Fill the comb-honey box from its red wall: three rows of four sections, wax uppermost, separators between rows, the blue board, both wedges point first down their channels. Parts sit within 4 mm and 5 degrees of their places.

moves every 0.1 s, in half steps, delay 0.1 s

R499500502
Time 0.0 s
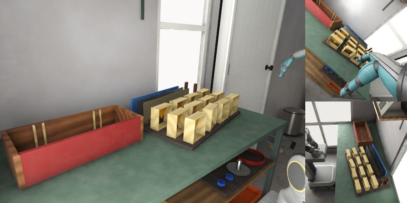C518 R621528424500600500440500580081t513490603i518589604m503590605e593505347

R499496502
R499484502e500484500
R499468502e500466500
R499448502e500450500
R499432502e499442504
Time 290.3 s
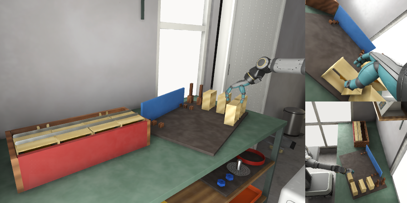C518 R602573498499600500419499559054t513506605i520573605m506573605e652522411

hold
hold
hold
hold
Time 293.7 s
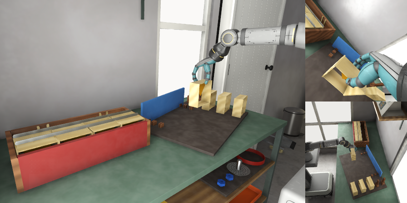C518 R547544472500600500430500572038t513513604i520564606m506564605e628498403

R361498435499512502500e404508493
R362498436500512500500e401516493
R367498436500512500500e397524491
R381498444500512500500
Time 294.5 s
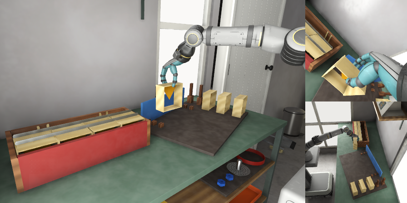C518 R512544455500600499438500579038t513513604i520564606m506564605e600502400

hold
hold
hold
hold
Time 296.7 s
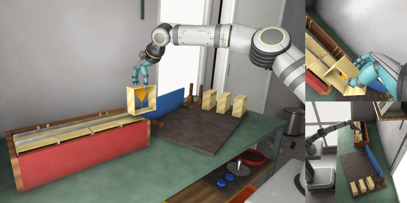C518 R477543442500600499439500579038t513513604i520564606m506564605e562503385

B522570500
B523572500
B523572499
B522571500
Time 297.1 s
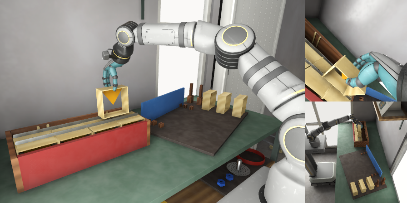C518 R453543433500600500439500579038t513513604i520564606m506564605e540503378

B521569500
B521566500
B520562499
B518557499
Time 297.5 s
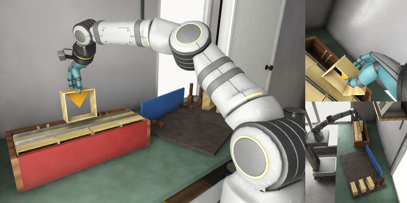C518 R425543422500600500439500579038t513513604i520564606m506564605e513503367

B516551500
B514544500
B511536500
B509528500
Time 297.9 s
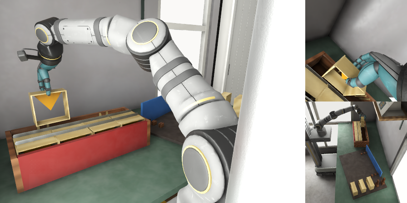C518 R404544415500600500439500579038t513513604i520564606m506564605e492503359

B506520500
B504512500
hold
hold
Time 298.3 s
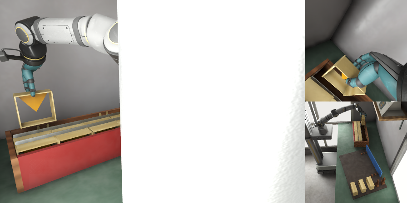C518 R395544412500600500439500579038t513513604i520564606m506564605e483503356

hold
hold
hold
hold
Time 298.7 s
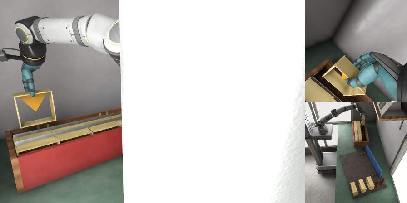C518 R395543412500600500439500579038t513513604i520564606m506564605e483503356

hold
R494504494499500504500
R488510489500498507500
R488524489
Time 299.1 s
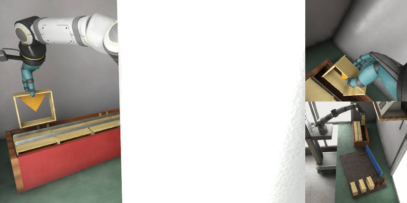C518 R395544411500600500439500579038t513513604i520564606m506564605e483503356

R491538492
R495556497499500502500
R494568498497500501500
R489580498492500497500
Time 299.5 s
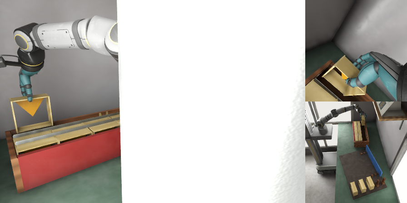C518 R393548410497600500438498579038t513513604i520564606m506564605e484503356

R485588497490500493500
R485588497490500493500t502507500i499496499
R488586497493500493500
R493576496493500496500
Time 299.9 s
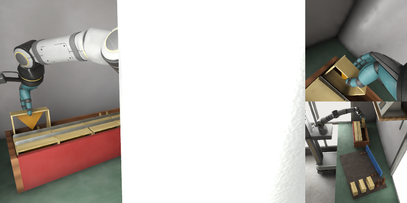C518 R391561409499600495438503579038t513513604i520564606m506564605e481508358

R498566496
R502554497
R504542498t499507499
R503526499
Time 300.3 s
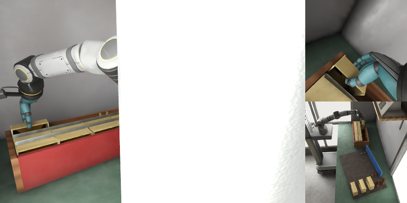C518 R391573409501600493438507579038t514513605i519564605m506564605e478512360

hold
hold
hold
hold
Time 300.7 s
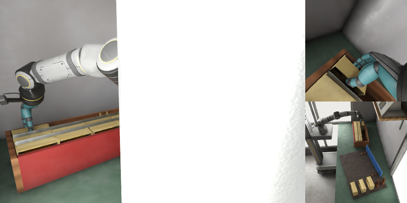C518 R391575409501600493439507579038t513513605i519564605m506564605e478512360

R502498501497500498500t500505499i500497500m500498500
R502498501495500497500t500502500i500499500m500499500
R499498502493500493500t500499500i500501500m500501500
R499498502493500493500t500499500i500501500m500501500
R499496502493500493500t500498500i500502500m500502500
